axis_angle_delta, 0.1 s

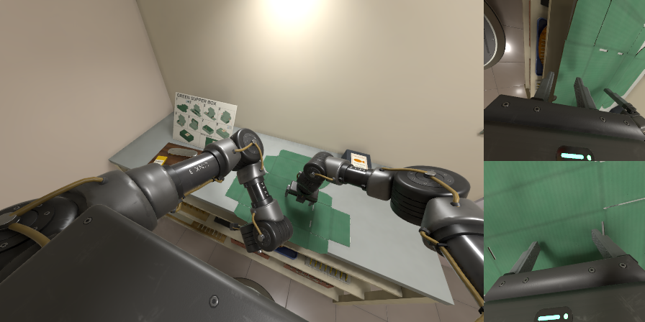R 580 -50 891, 20 0 -98, -1 -100 0, 100. L 386 65 891, 50 0 -87, 87 0 50, 41. Base. Camera 123 33 1574, 61 28 -74, 42 -91 0

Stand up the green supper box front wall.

right position: 0.0 0.0 -0.3
left position: 0.2 0.1 -0.4
base: 0.0 0.0 0.0
